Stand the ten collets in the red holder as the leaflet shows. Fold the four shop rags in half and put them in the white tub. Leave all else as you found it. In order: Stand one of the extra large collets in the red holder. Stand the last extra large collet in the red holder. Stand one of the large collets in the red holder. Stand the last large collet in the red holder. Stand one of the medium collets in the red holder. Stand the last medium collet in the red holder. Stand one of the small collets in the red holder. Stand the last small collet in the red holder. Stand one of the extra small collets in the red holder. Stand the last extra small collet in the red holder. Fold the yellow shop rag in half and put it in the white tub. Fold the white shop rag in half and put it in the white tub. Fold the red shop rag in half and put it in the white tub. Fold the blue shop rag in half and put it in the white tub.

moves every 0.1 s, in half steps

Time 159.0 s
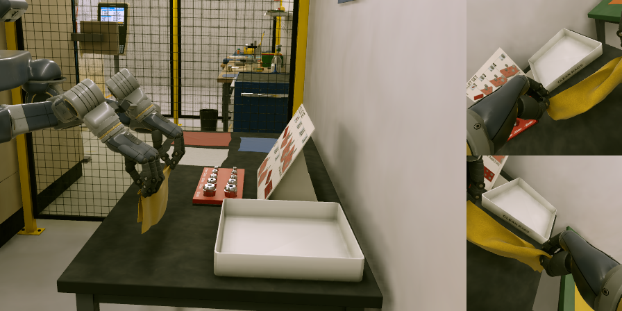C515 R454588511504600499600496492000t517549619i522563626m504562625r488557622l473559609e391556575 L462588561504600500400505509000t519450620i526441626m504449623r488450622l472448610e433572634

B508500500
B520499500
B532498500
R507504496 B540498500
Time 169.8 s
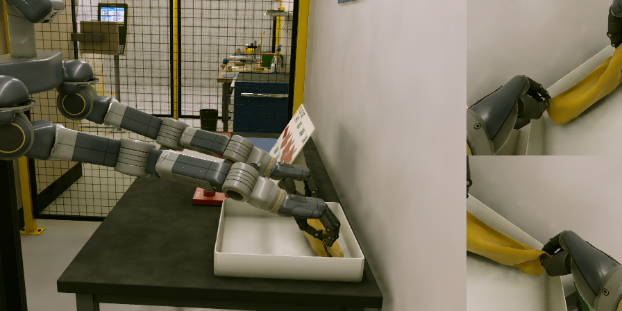C515 R557615507544590498590456496000t516550619i520564626m504562625r488557622l473559609e442579543 L556613558544590498411544505000t518449620i525441626m504450623r488451622l472449610e457582621

R480512499 L479516500
R480512499 L479516502
R481512501 L479516502
R479514500 L477516500499500498500
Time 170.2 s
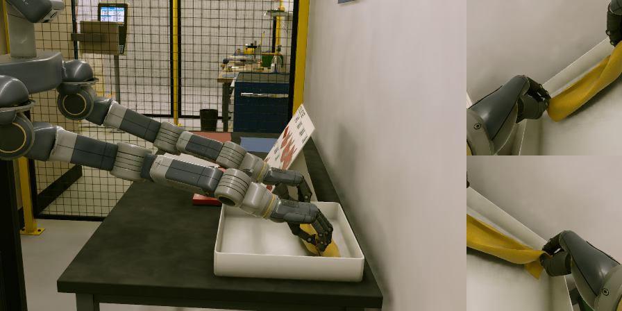C515 R554618507545589498589455495000t516550619i520564626m504562625r488557622l473559609e439583545 L552616558545589498411545505000t518449620i525441626m504450623r488451622l472449610e455586623

R479512500 L477514500
R479510500499500498500 L477514502e495508509
R479510500 L475512501
R479510500 L475512501
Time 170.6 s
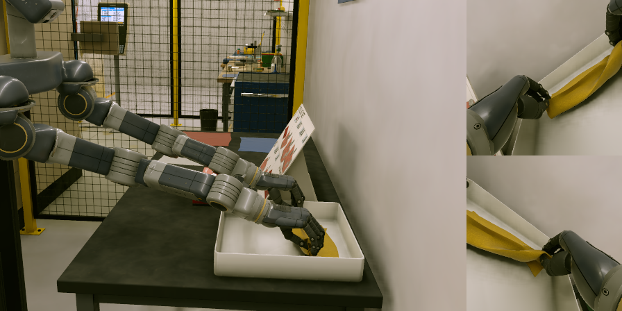C515 R549621508546589497589454496000t516550619i520564626m504562625r488557622l473559609e436587547 L547620559546589498411546504000t518449620i525441626m504450623r488451622l472449610e453589626

R478508498e490508506 L475510501
R477508500e490508508 L475508501501500498500
R477508500e488510507 L473510501
R477506500e488512505 L475508499
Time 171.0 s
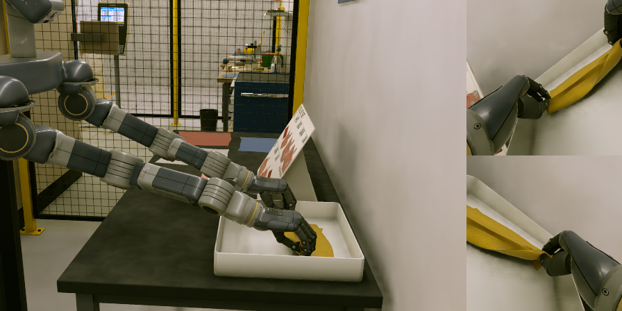C515 R544623508546589497589454496000t516550619i520564626m504562625r488557622l473559609e432589549 L542623559547588497412547504000t518449620i525440626m504450623r488451622l472449610e451592628

R481504501501500498500e491510504 L479506500
R485504500 L483506502
R490502499 L487504501
R494500498
